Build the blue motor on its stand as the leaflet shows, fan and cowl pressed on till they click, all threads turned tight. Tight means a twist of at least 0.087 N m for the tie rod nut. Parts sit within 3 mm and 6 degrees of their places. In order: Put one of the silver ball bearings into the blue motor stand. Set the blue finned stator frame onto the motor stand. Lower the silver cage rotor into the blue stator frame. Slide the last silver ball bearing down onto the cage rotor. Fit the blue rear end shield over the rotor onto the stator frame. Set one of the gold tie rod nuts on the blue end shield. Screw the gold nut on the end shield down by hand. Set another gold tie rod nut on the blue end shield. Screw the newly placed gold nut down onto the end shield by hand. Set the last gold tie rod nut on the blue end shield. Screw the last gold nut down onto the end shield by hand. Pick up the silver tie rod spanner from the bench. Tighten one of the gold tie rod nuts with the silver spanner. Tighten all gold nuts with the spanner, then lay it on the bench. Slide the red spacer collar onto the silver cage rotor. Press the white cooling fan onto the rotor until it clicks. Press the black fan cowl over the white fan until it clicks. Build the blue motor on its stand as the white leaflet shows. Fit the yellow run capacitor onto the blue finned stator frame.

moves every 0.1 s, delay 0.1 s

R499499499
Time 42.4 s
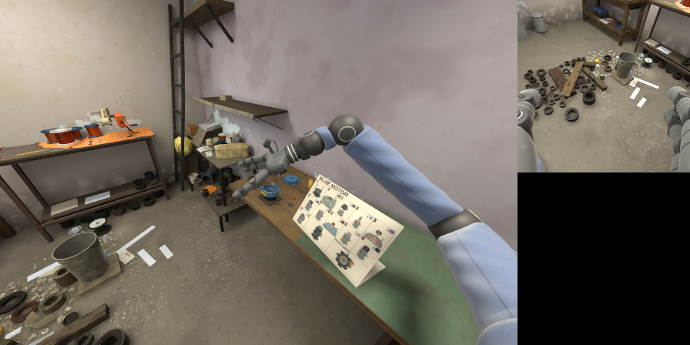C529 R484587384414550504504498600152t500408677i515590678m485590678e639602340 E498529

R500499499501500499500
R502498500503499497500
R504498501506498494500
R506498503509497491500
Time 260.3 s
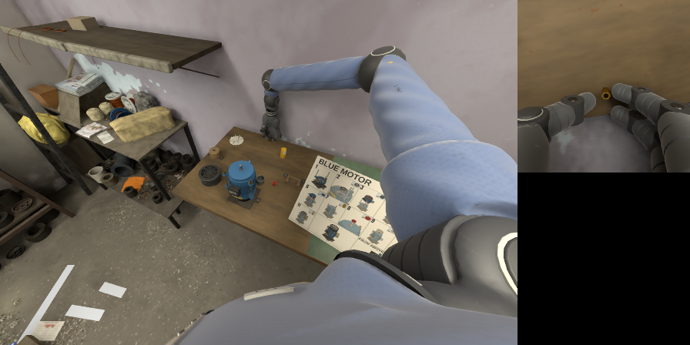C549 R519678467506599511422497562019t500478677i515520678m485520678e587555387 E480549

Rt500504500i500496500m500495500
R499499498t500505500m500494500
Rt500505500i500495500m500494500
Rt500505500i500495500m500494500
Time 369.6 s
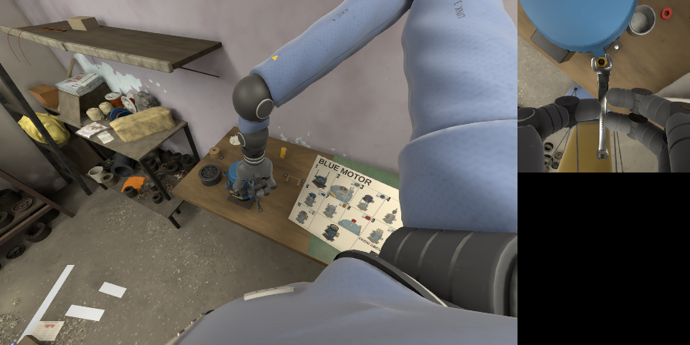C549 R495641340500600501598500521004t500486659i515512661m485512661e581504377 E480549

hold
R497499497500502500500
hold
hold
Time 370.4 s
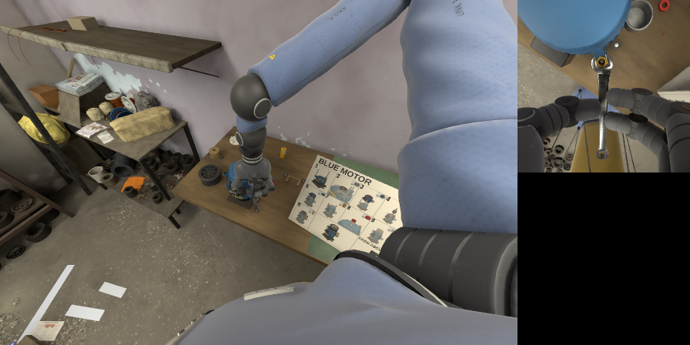C549 R494640340500600500599500511004t500486659i515512661m485512661e580504378 E480549

hold
hold
R496498497500503500500
R495499497500506500500
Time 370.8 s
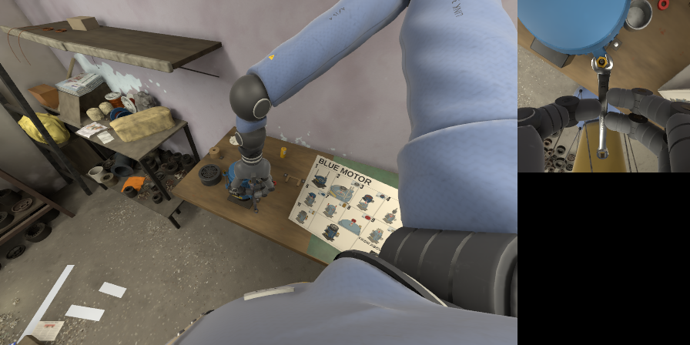C549 R493640340500600500600500508004t500486659i515512661m485512661e580504378 E480549

R495499497
hold
Rt500502498i500496498
hold
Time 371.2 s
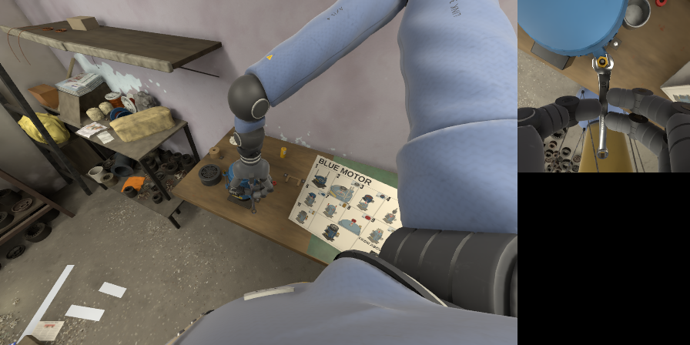C549 R493640339500600500600500505004t500486659i515512661m485513661e579504378 E480549

R498499498501501501500
R497498498501503501500
R496498498500504500500
R496499498500503500500
hold
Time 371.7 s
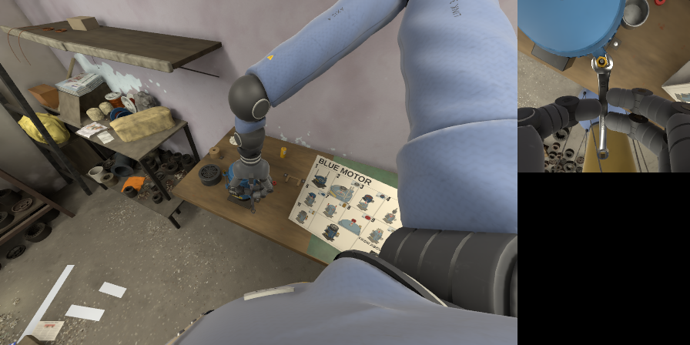C549 R492640339500600500600500501004t500486659i515512660m485513661e579504378 E480549

hold
R497498498500503500500
R496498498500505499500
R496498498
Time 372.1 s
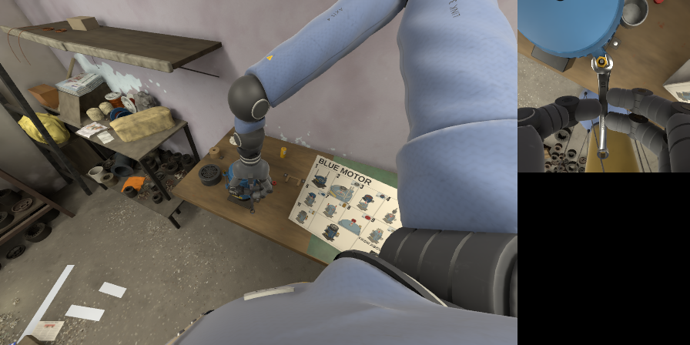C549 R492640339500600500600500498004t500486659i515512660m485513661e578504378 E480549

hold
hold
hold
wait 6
R498498499500498500500
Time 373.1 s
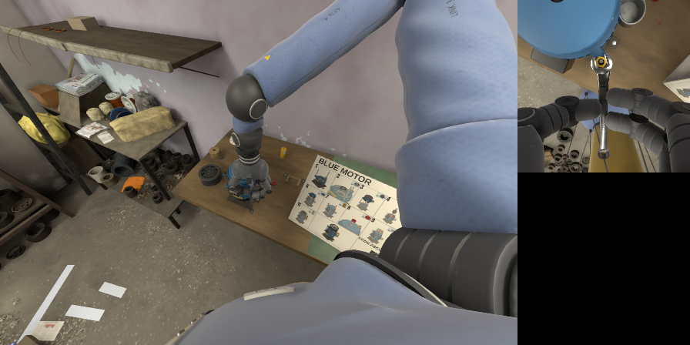C549 R492640339500600500600500496004t500486659i515512661m485513661e577504378 E480549

R499498499500495500500
R500498499501494500500
R500498499501494500500
R500498499
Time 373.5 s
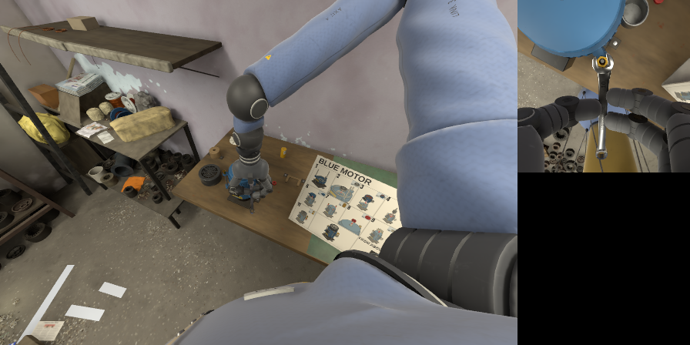C549 R493640340500600500600500503004t500486659i515512661m485512660e578504378 E480549

hold
hold
R498499499500503501500e506501499
R497499499500507501500e504500499
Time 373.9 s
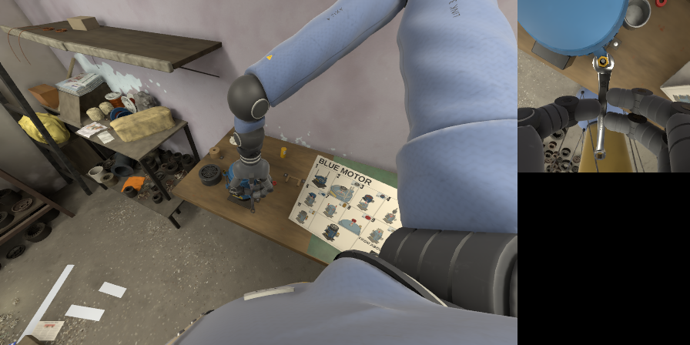C549 R493640340500600500600500504004t500486659i515512661m485511660e579504378 E480549

R496499499500509500500
R494499499500508500500
R495498499500505500500
hold
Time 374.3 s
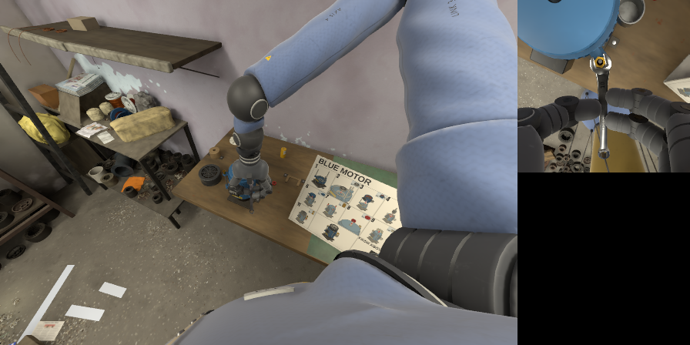C549 R492641340500600500600500493004t500486659i515511660m485513661e578504378 E480549

hold
R495498499501503500500
R493498499501505500500
R494498499501504500500
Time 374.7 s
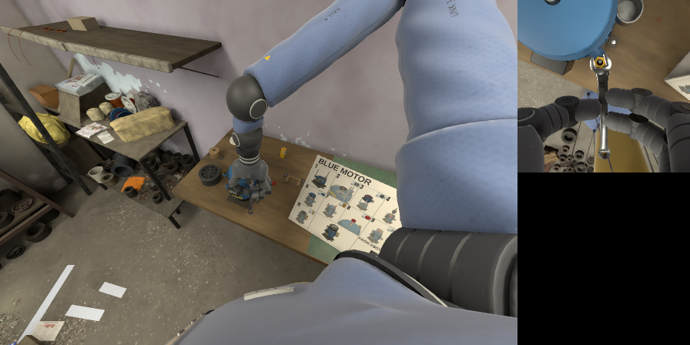C549 R491641340500600500599500490004t500486659i515512660m485513661e576504379 E480549

hold
hold
R495499499500503501500
R494498499500505501500
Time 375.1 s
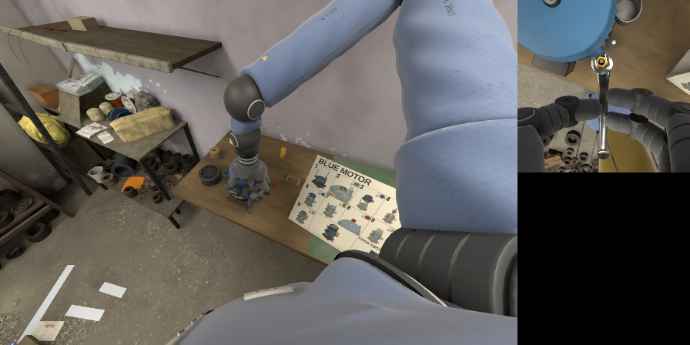C549 R491641340500600501599500487004t500486659i515512660m485513661e576504379 E480549

hold
hold
hold
R496499499500503500500
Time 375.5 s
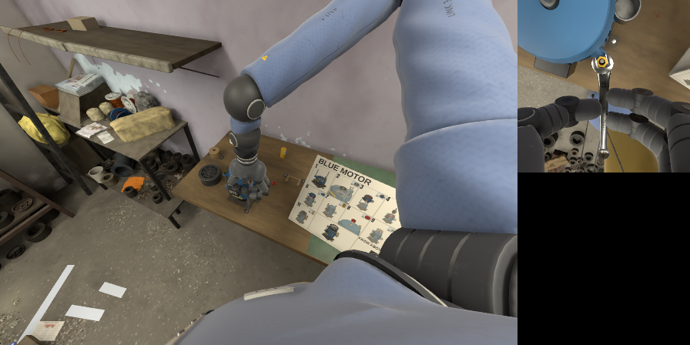C549 R490641340500600500599500483004t500486659i515512661m485513661e576504379 E480549

R495499500500505500500
hold
hold
R497498499500501500500
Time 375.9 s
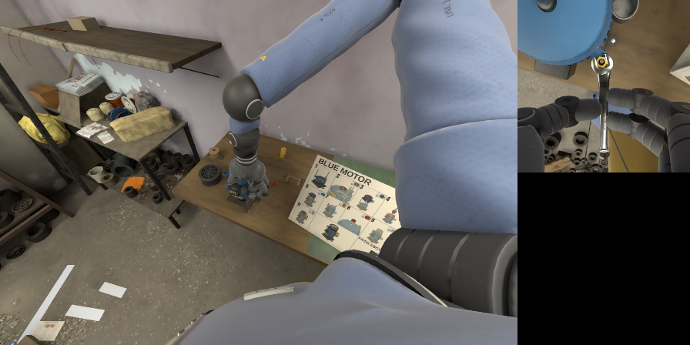C549 R490641340500600500598500479004t500486659i515512661m485513661e576504379 E480549

hold
hold
R495499500501503500500
R494499500501505500500
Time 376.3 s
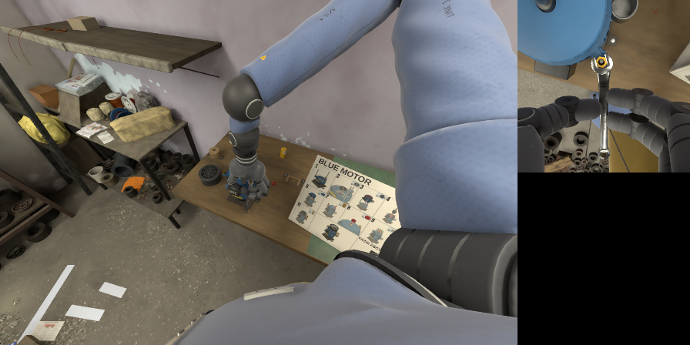C549 R490641340500600500598500478004t500486659i515512661m485513661e575504379 E480549

hold
hold
hold
R496498499500503500500
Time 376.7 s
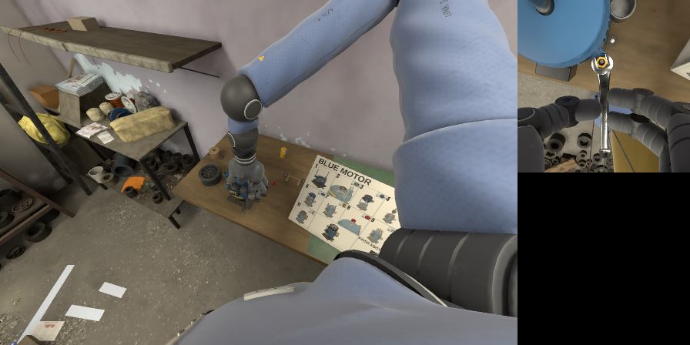C549 R489641340500600501597500475005t500486658i515513661m485514662e574504379 E480549

R495498500500505500500
hold
hold
R496499499i500494497
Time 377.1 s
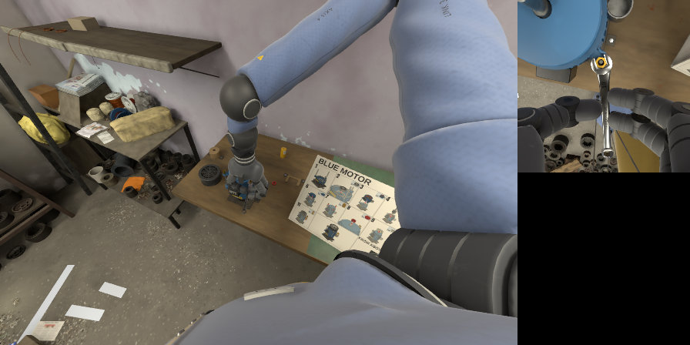C549 R489640340500600500596500471005t500487658i515513661m485516662e574504379 E480549

hold
hold
Rt500501500m500492496
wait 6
R497499499500497500500
R499499499500493500500e508500499
R501499499500491501500m500492496
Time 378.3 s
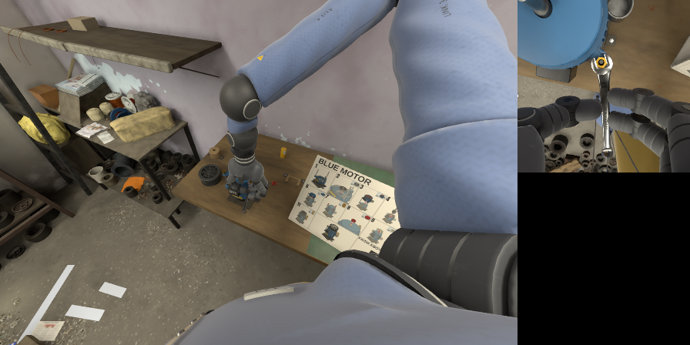C549 R489640340500600500597500474005t500487658i515513661m485515662e574504379 E480549

R502499499500491500500
R501499499500494500500
hold
Rm500496498
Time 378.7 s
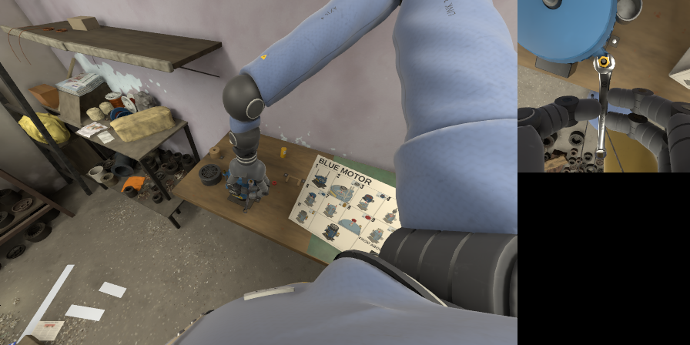C549 R490640340500600500599500485004t500486659i515512661m485512661e576504379 E480549

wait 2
Rt500503498i500496498
R499498498
R499498497
R499499496
